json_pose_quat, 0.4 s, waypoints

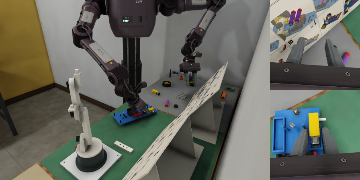R 453 56 42, -30 57 -76, 89 46 -1, 27. L 351 330 146, 57 2 -82, 17 -98 9, 39. Base. Camera 1197 -55 546, -89 6 -45, 7 100 0
{"right": {"position": [0.453, 0.056, 0.042], "rotation": [0.296, -0.490, -0.801, -0.175], "gripper": 0.027}, "left": {"position": [0.351, 0.330, 0.146], "rotation": [0.018, 0.950, 0.093, 0.297], "gripper": 0.039}, "base": [0.000, 0.000, 0.000]}

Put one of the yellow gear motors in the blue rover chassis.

{"right": {"position": [0.453, 0.056, 0.055], "gripper": 0.023}, "left": {"position": [0.341, 0.333, 0.151], "rotation": [0.013, 0.949, 0.097, 0.298]}, "base": [0.000, 0.000, -0.001]}
